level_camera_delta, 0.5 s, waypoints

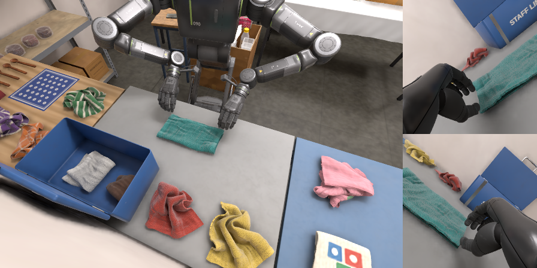R -139 672 584, -8 87 -49, -15 -50 -85, 23, tips 15 28 125, 21 66 126, 4 66 125, -13 66 122, -28 68 109. L 93 673 491, -25 87 -42, 44 49 75, 23, tips 15 -28 125, 21 -66 125, 4 -66 125, -12 -66 122, -28 -68 109. Base. Camera 1514, 0 84 54, 100 0 0

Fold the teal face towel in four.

R534471475522446503516t500491500i500508500m500509500r500508500l500508500 L509471434515562482513t499507499i500493500m500493499r500493500l500494500 B500500500
